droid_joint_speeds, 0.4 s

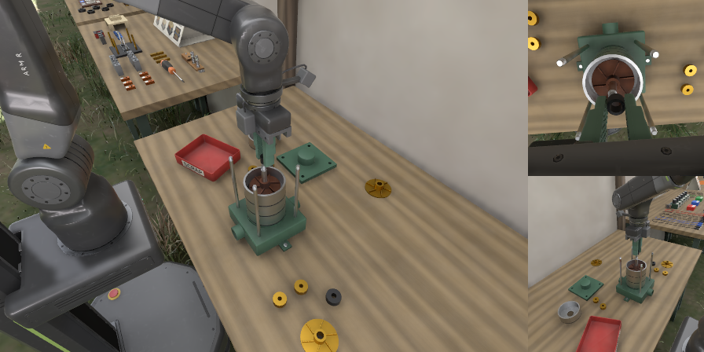R joints 17 20 97 0 63 -18, 423 -181 223, 0 0 -100, 2 -100 0, 19. Torso joints 433. Camera 206 -574 604, 34 63 -70, 86 -51 -4

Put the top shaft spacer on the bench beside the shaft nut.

[0.31, 0.16, -0.36, 0.00, 0.20, -0.31, 1.00, 0.000]
